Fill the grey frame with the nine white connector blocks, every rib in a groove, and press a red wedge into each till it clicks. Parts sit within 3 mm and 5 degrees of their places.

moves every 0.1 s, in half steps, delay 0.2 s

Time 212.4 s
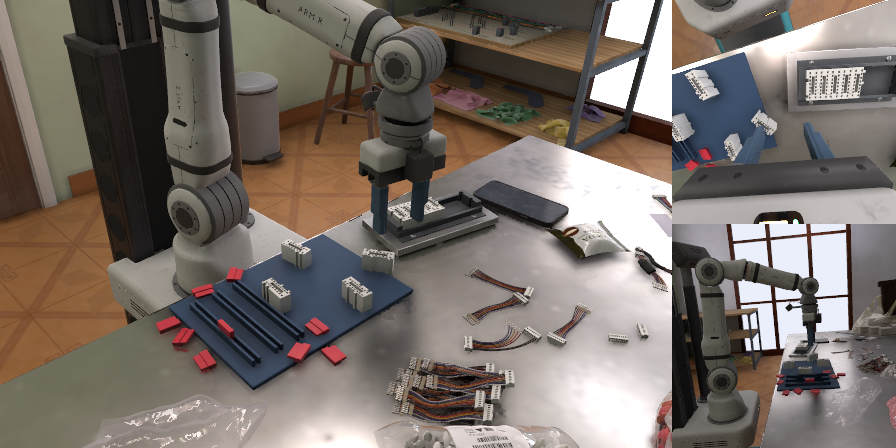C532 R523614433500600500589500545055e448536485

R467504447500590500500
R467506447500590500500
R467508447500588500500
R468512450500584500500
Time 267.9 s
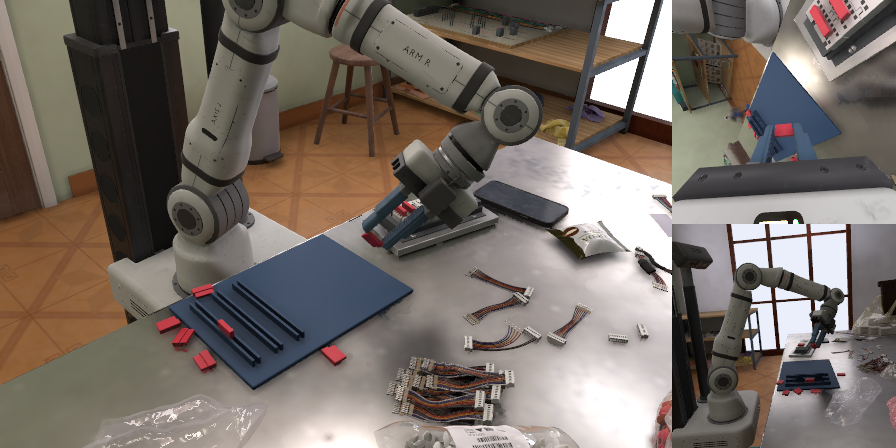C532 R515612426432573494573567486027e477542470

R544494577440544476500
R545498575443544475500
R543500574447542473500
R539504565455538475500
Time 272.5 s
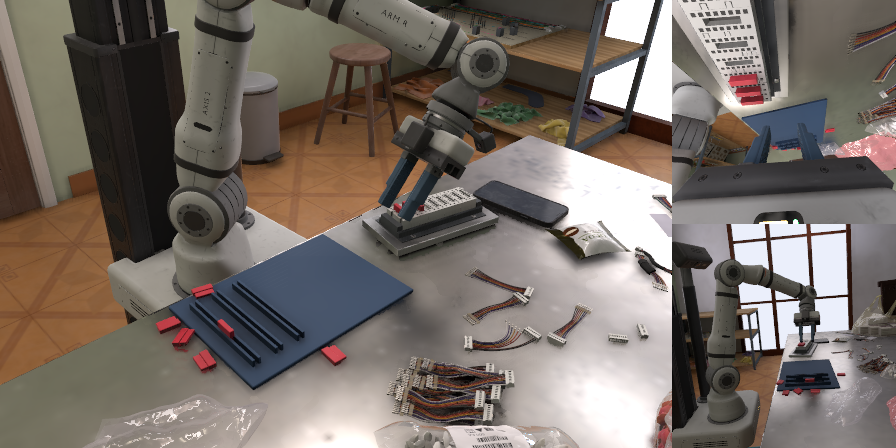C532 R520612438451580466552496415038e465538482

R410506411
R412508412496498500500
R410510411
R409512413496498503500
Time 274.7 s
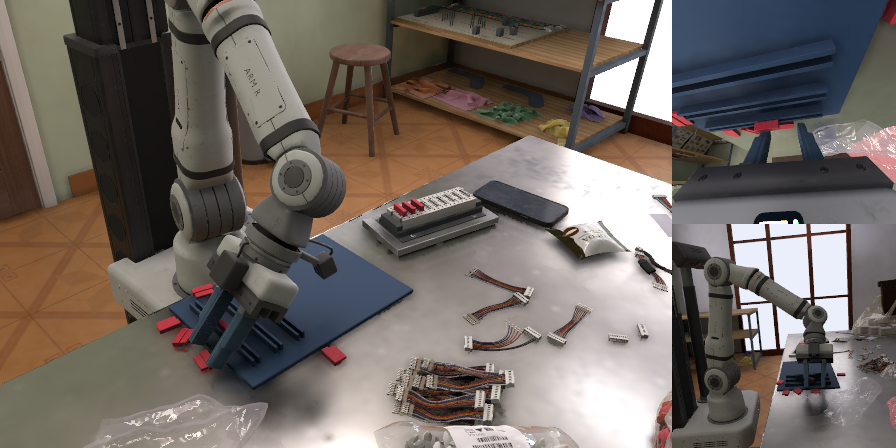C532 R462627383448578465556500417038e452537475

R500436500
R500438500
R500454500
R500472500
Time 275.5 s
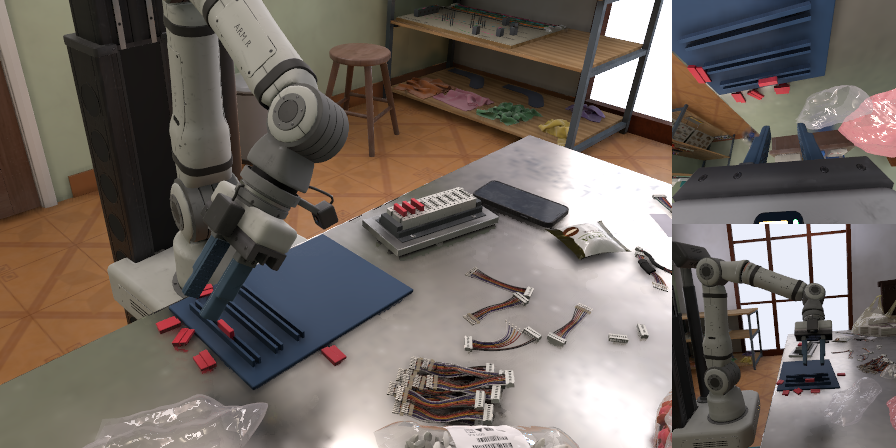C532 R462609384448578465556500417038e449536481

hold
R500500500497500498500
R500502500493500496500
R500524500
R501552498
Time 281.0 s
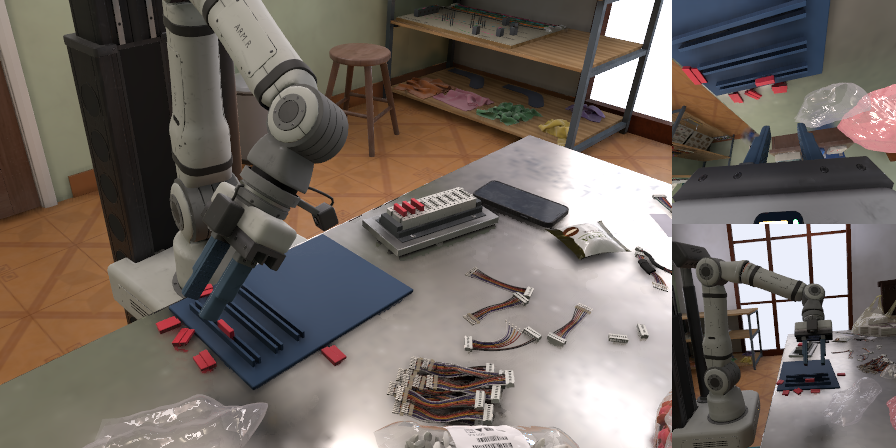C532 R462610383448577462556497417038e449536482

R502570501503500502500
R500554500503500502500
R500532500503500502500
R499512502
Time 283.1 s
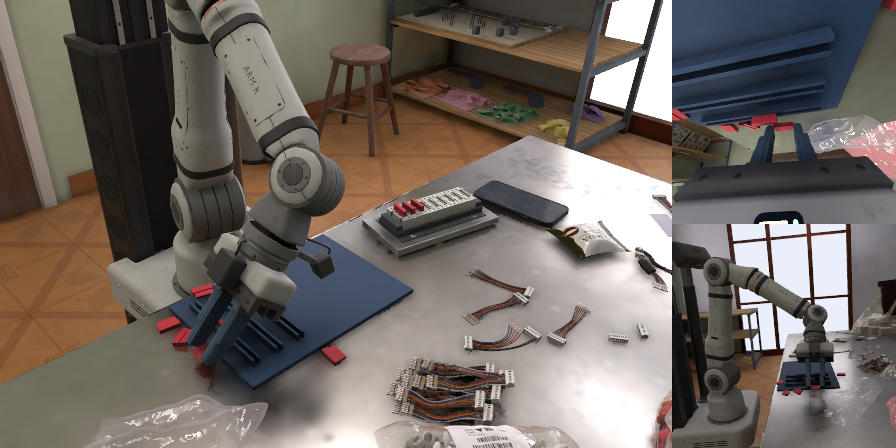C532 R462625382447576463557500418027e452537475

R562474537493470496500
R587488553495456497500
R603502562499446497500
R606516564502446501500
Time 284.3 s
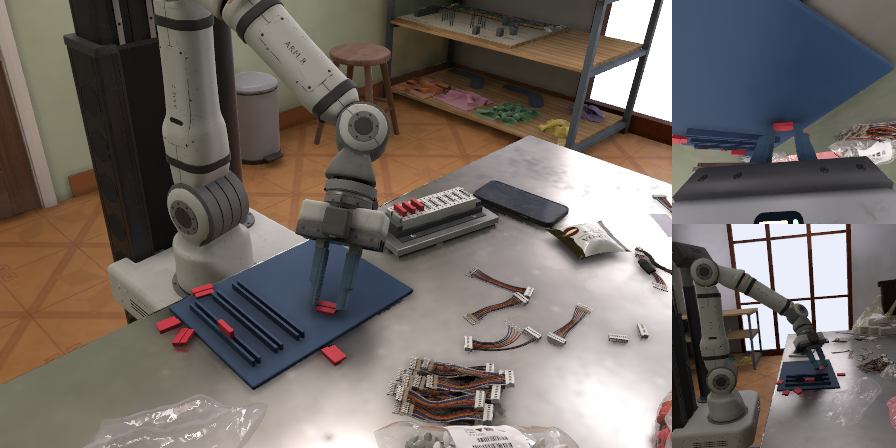C532 R498627404480577439594499467027e445536487

hold
R500500500500500500510
hold
hold
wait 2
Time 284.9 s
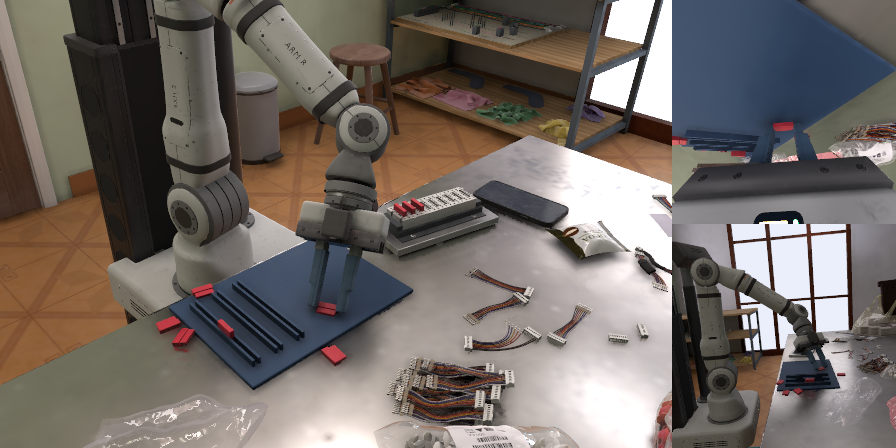C532 R498627404480577439595499467031e445536487

hold
R500496500
R500486500497500501500
R501482503493500501500
R503484506486500504500
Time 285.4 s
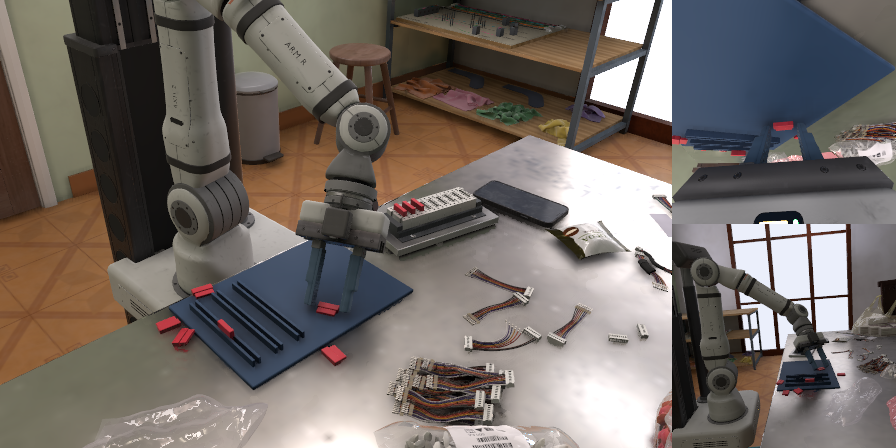C532 R498626404480577439594499467037e445536487

R503492506488500505500
R503504504494500503500
R499510502
hold
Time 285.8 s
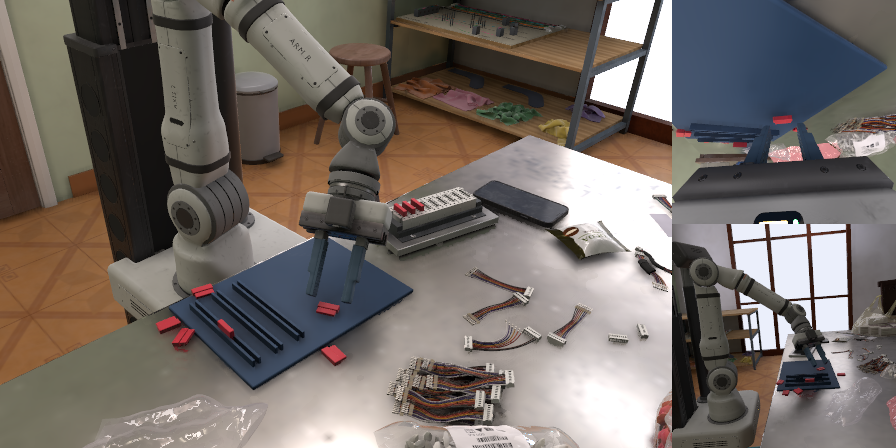C532 R499624405478571433595499467037e444536488

hold
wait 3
R499508497501500503500
R499514497501500503463
R499512497
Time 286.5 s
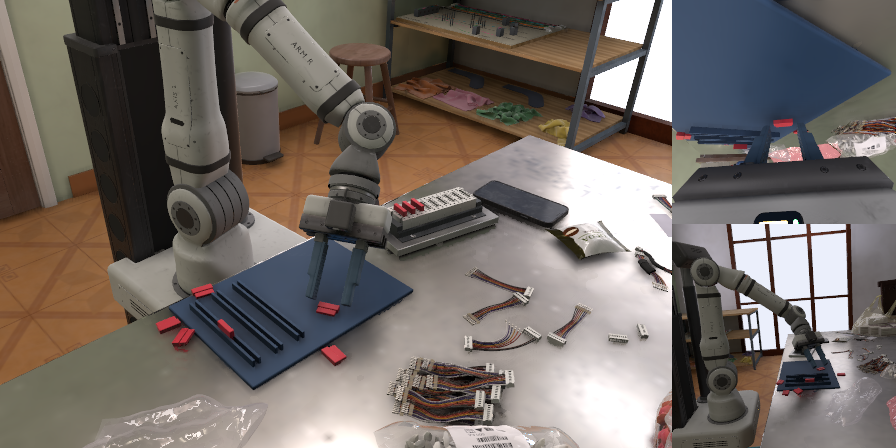C532 R499625405478571433595499467037e445536487

hold
hold
hold
hold
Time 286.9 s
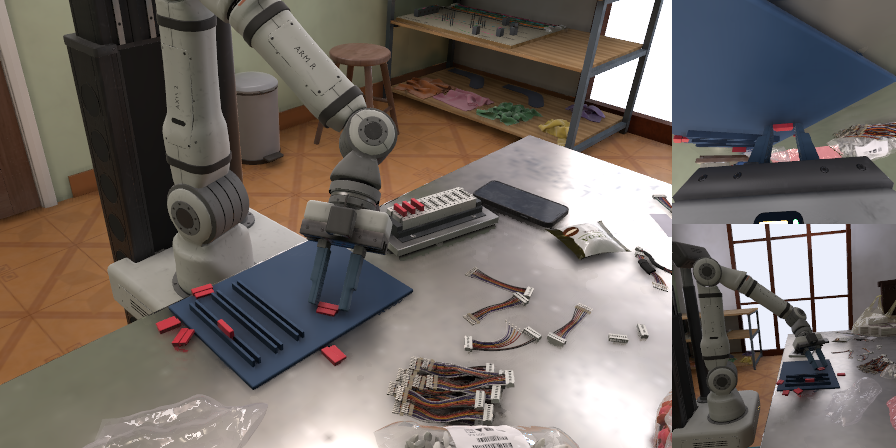C532 R499627405477571433595500467027e446536486

R500500500
R500490500
R500480500
R503470506501496503500
R510464515501488507500
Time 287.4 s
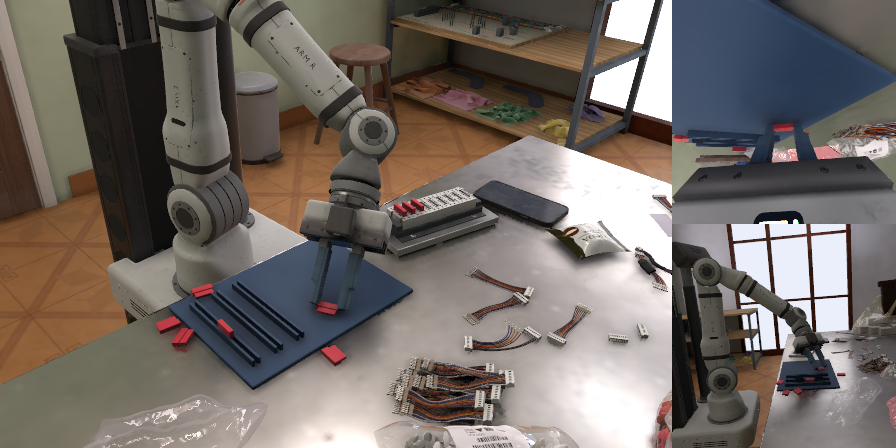C532 R499626405477571433595500467027e446536487

R521464528505476519500
R529466542513464535500
R539470554519452547500
R544474561524446555500
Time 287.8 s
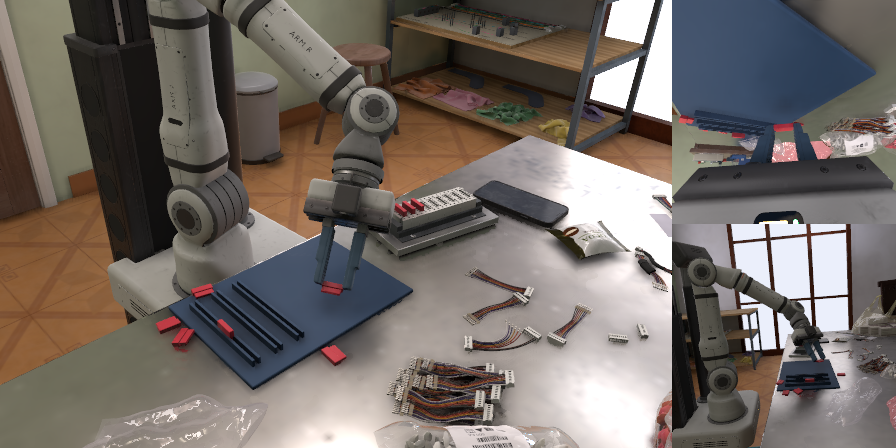C532 R501619408478571433597507476027e442536489

R546478562529446559500
R546482562530446560500
R544486561531446559500
R544488561534448558500
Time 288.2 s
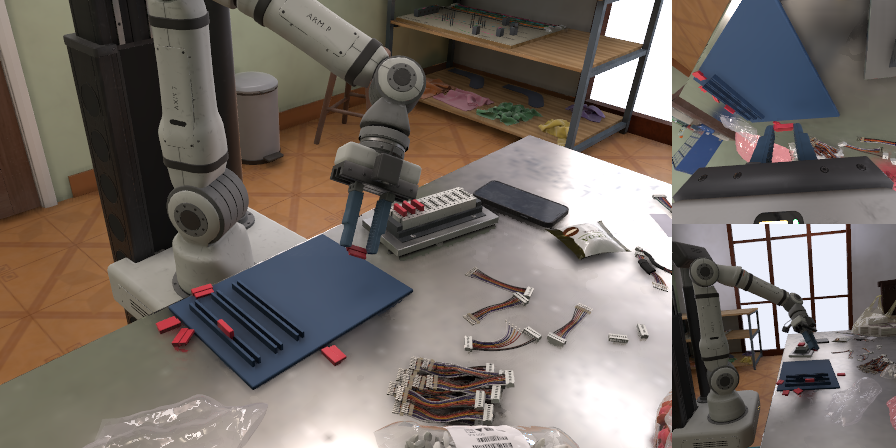C532 R510613420475573437588544517027e443536488

R544490561537448557500
R544492561540448556500
R542494560540448556500
R543498558542450556500
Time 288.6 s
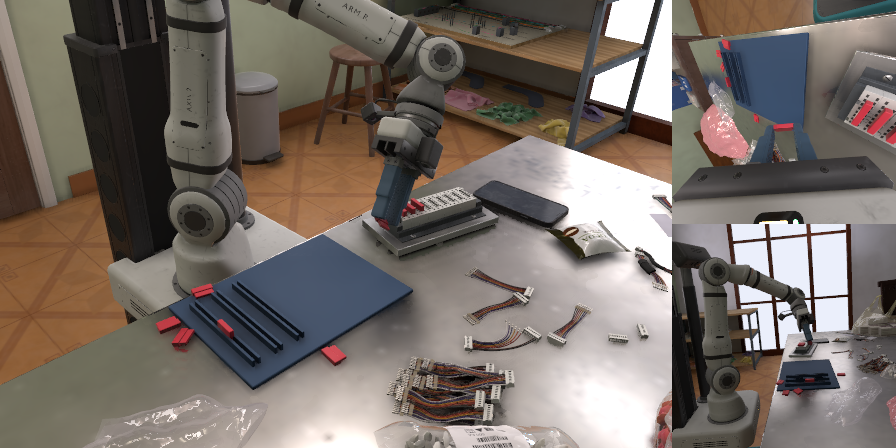C532 R519611433467576444549564559027e453536485

R541500557545452555500
R541502557546452553500
R540506556548454550500
R537510553547458547500
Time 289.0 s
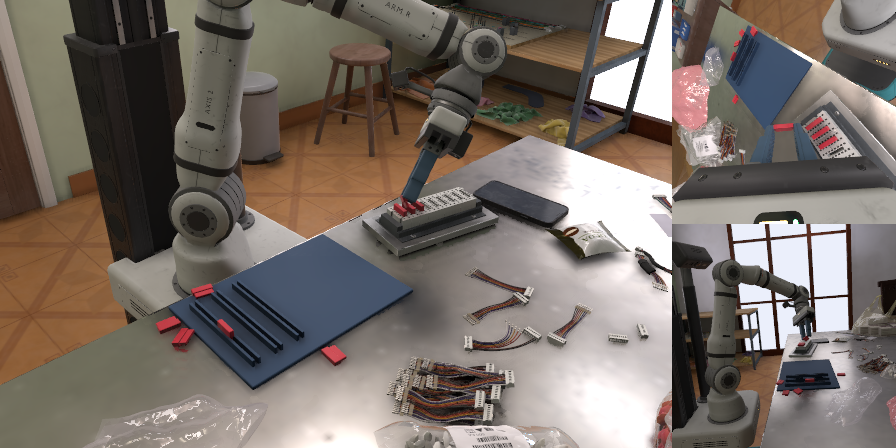C532 R529610446455577454496549587027e467538484

R529516542539466540500
R520520530529476530500
R510520515517486519500
R503518506507494508500
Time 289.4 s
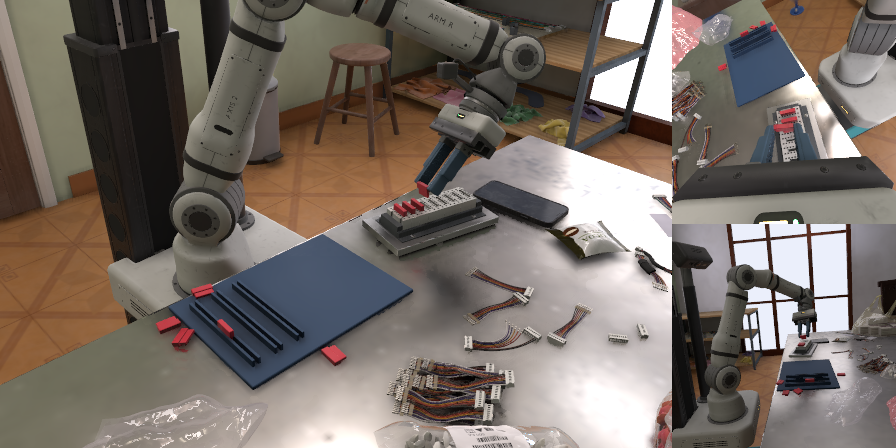C532 R537612457442573464458511590027e482542484

R501512503
hold
hold
hold
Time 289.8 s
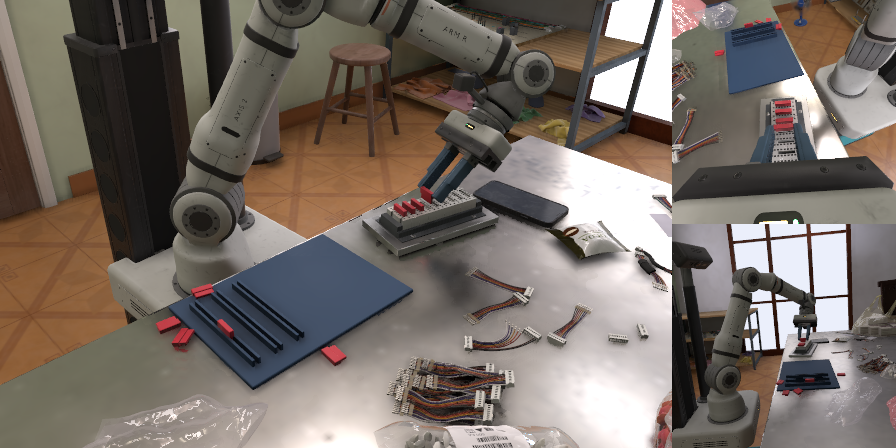C532 R538615459438571466451500587027e486544485

hold
R500504500
R497508501
R497512501
R500510500500500500510
R502506501502500501507
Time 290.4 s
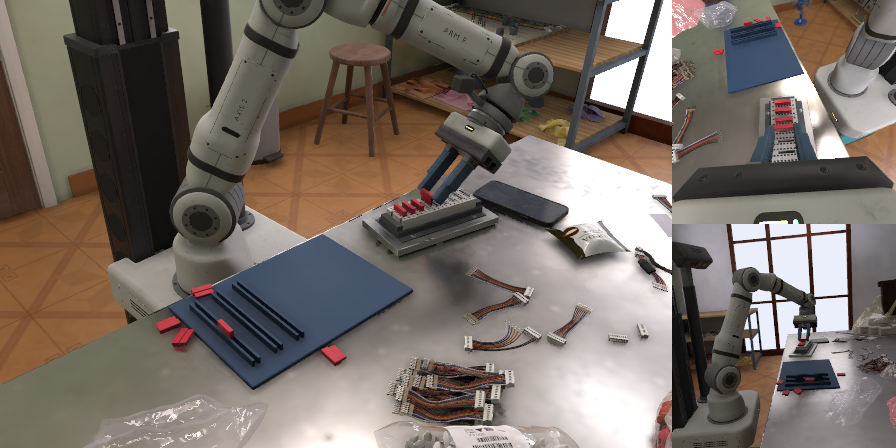C532 R538616459438571466451500587027e486544485

R500502500
hold
hold
R500490500
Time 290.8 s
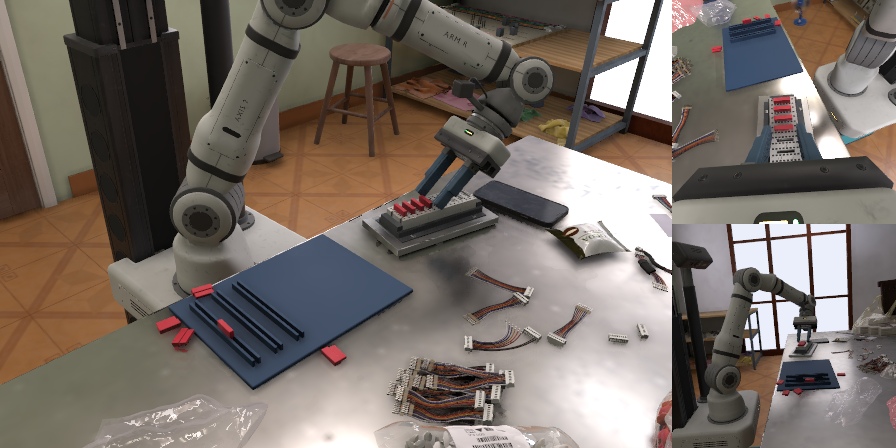C532 R538618459438571466451499587034e487545485

R500480500
R501478494
R501482487
R499492477
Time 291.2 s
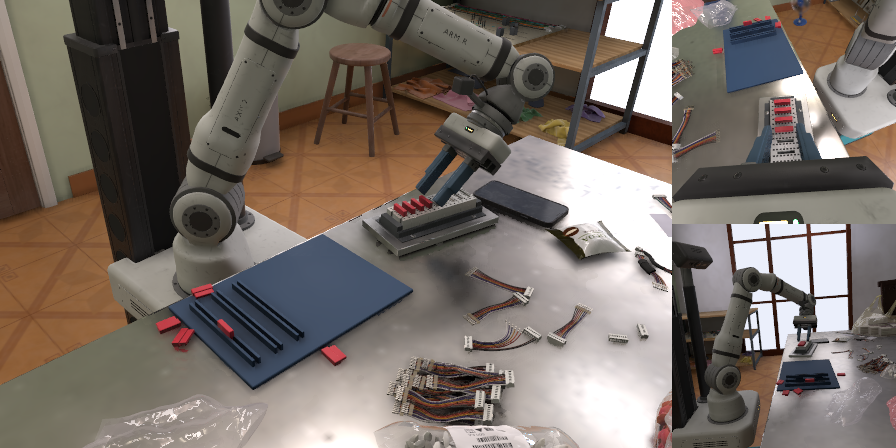C532 R538616459438571466451499587034e486544485

R499502469
R499512477
R499516493
R500518500
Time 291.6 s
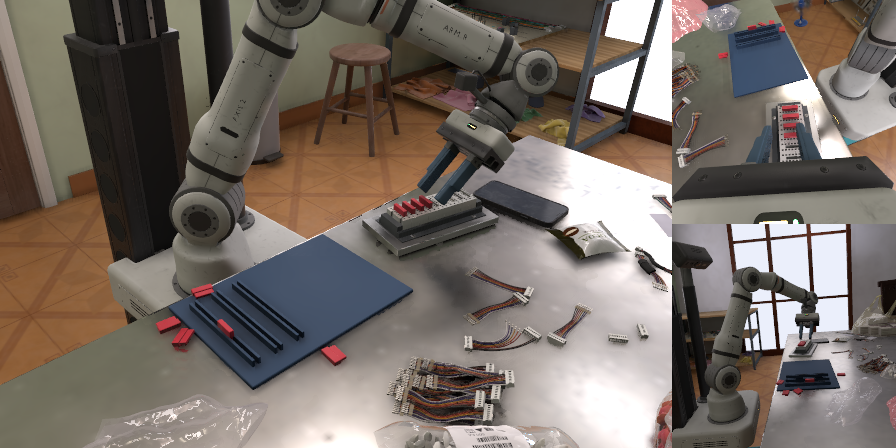C532 R538614455438571466451499587034e486544483

R500518500
R501518498
hold
hold
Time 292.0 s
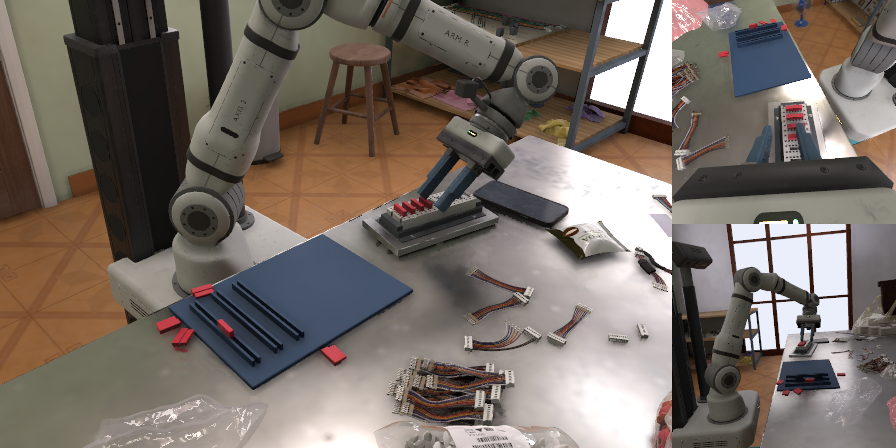C532 R538616454437570466451499587034e487544483

hold
R500510500
R498502499497500496503
R498494499498500495500
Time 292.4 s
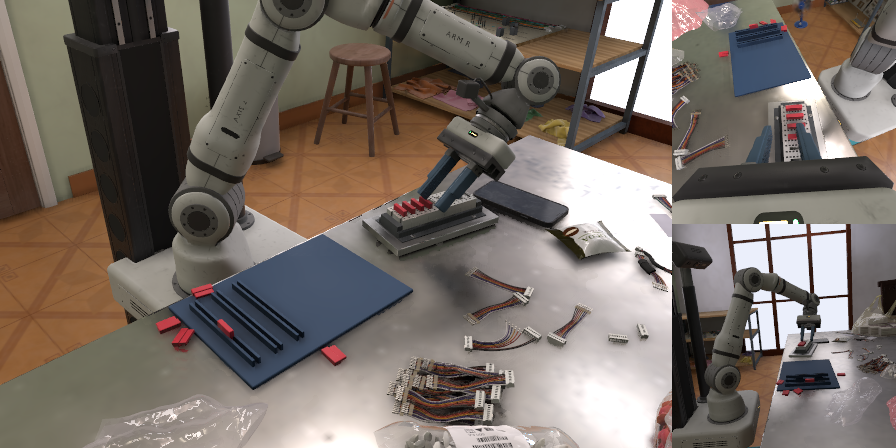C532 R538616454437570466451498587034e487545483

R493486496499502493500
R476482486501508489500
R452482475504516481500
R425490463506526476500
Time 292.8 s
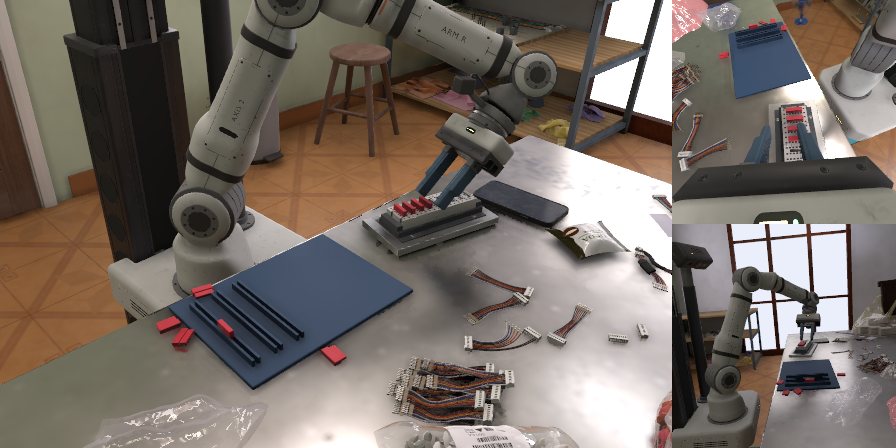C532 R537614453439572467452500588037e485544483

R405496454507534472500
R394504448505542466500
R390506448503548465500
R389510445501554466500
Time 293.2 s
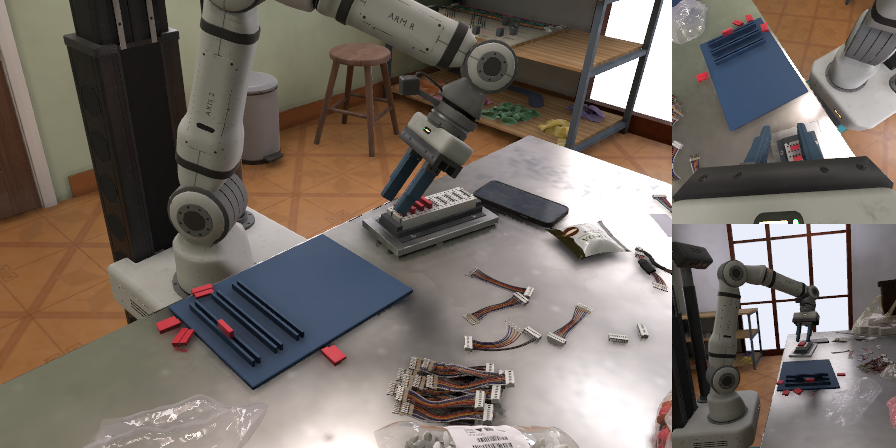C532 R519612445448584482472504596037e467538481

R391512446498560467500
R391514446493566467500
R391514446491570467500
R389518445489572471500
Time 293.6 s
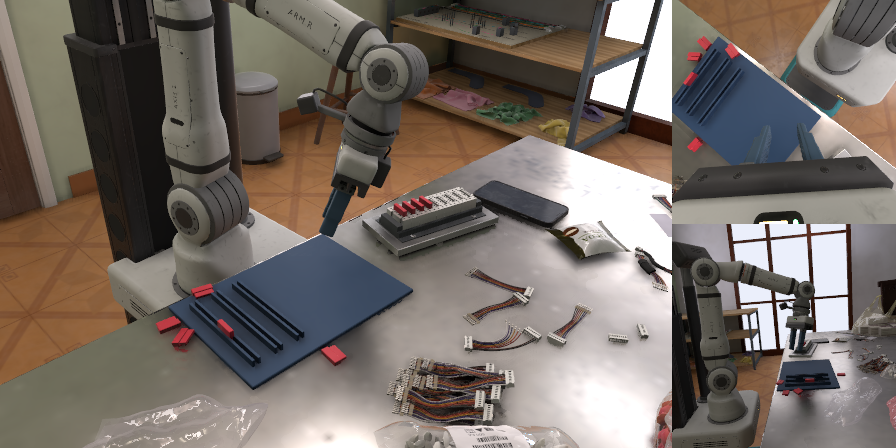C532 R495615434468595499515506599037e445536487

R389520445487574474500
R397522447488572477500
R405524452487568482500
R424524460491554488500
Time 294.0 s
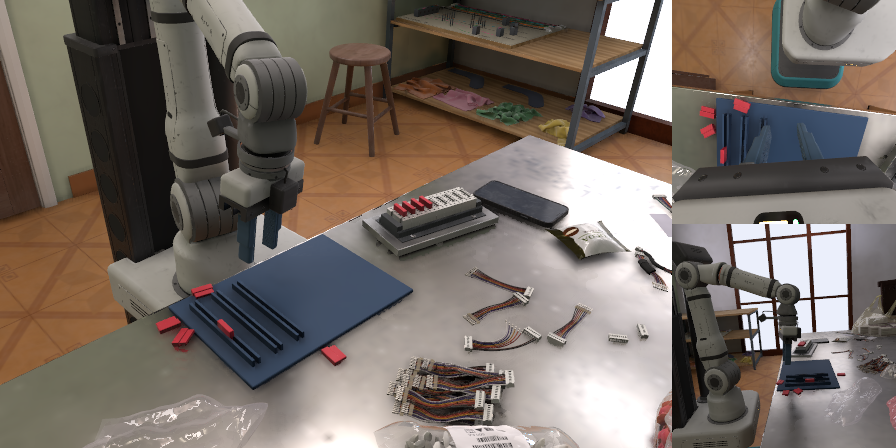C532 R472619422491600503565504576037e438537501

R443522471495538493500
R467522481499522497500
R486520492502510501500
R497512498
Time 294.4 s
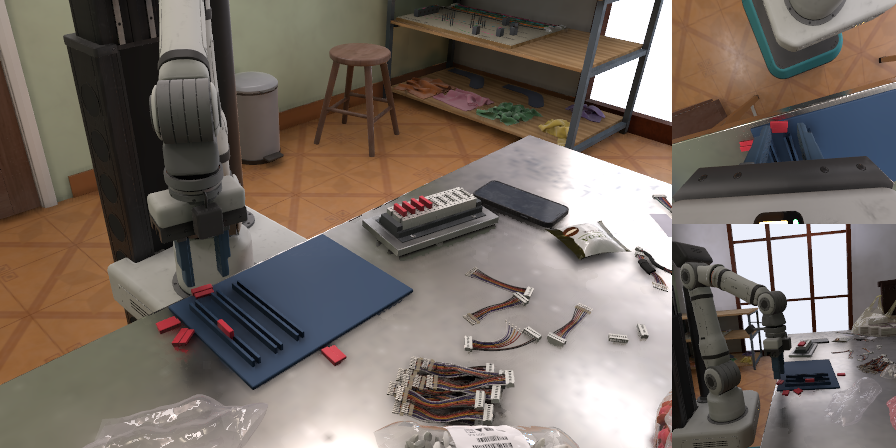C532 R457624415500600499588500548037e443537504

R500504500500500500500
hold
hold
hold
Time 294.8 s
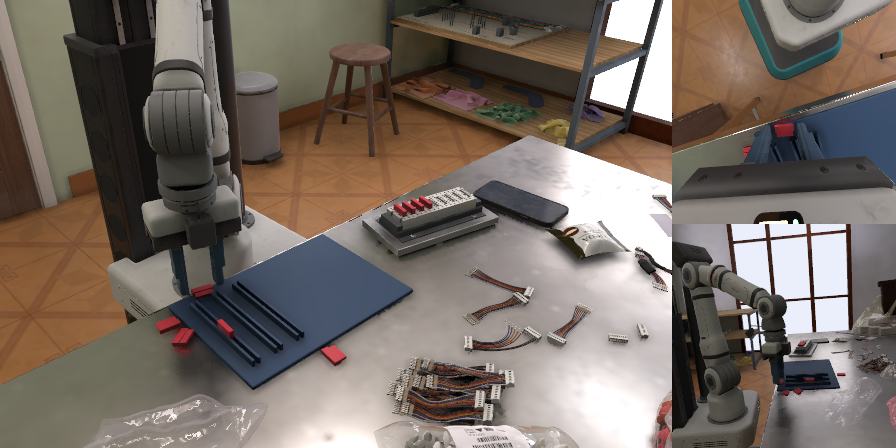C532 R456626415500600500589500546037e443537502

R500504500
R500508500
R500510500
R500510500500500500463
hold
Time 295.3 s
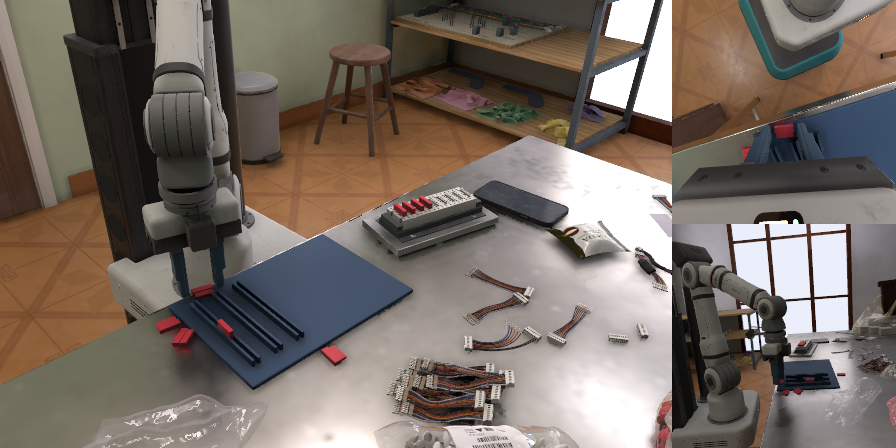C532 R456627415500600500589500546037e443537501

hold
hold
hold
hold
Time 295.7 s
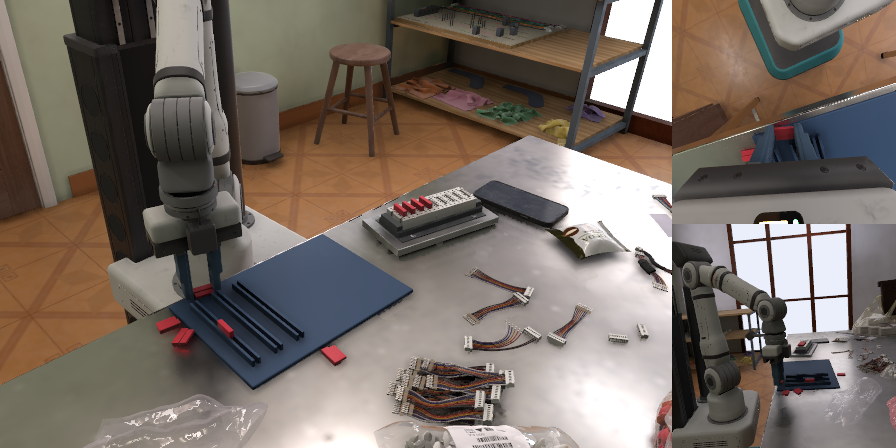C532 R456628415500600500589500546027e444537501

hold
R502490501
R502478501500498500500
R512472500500490500500
R525474500500478500500
R547480499500460500500
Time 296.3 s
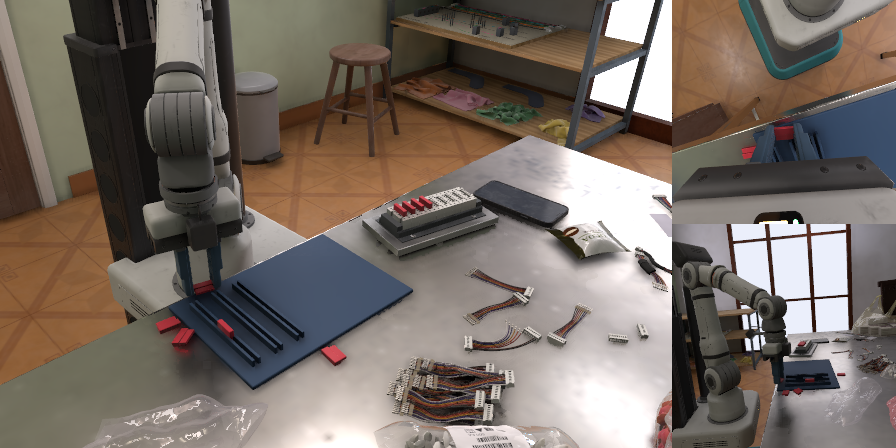C532 R456626415500600500588500547027e443537502

R564486499500442500500
R582494497500426500500
R590502500500418500500
R588510499501422498500
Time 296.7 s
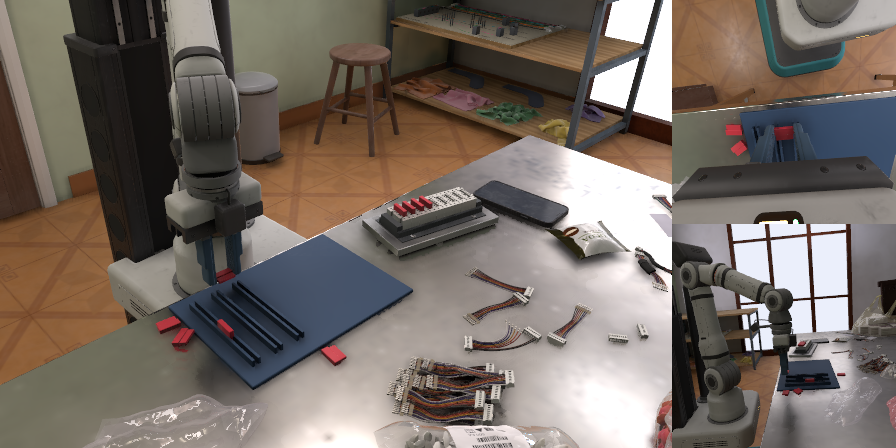C532 R466622415500600500572500569027e442537501

R576516499501432498500
R558522498501448498500
R539524499500464500500
R521522500500482500500
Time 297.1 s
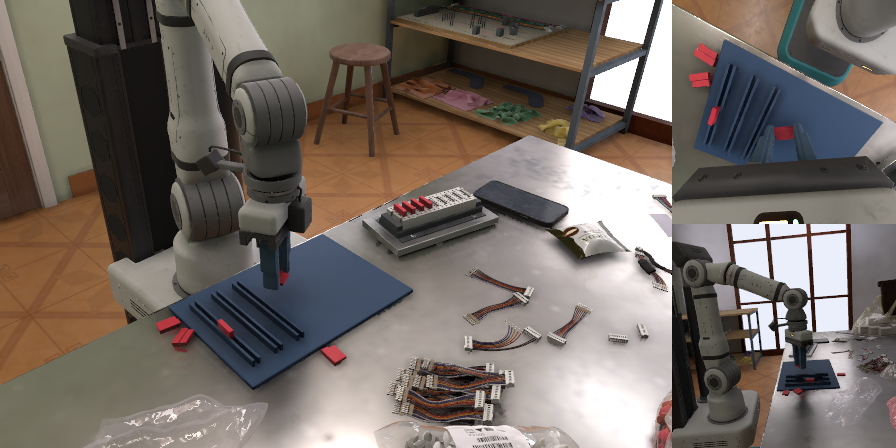C532 R483623414499600500524500597027e443536493

R506518501
R500510500499498497500
hold
R500500500500500500500
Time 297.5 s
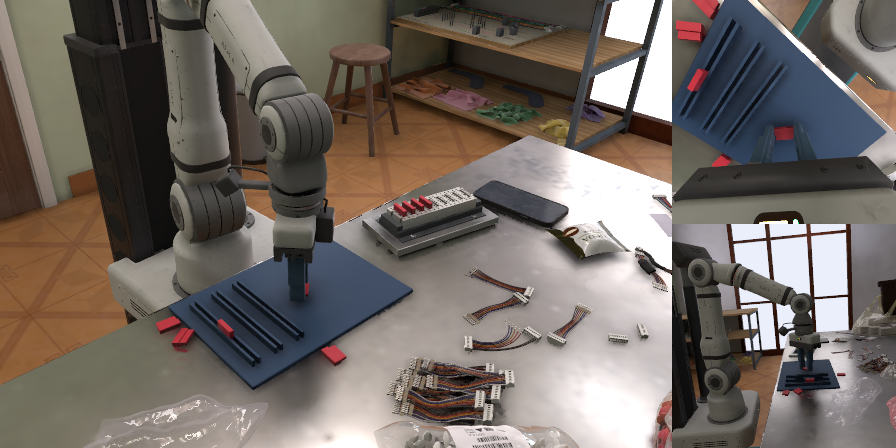C532 R489628414499600500507500600027e445536488

hold
R500500500500500500510
hold
hold
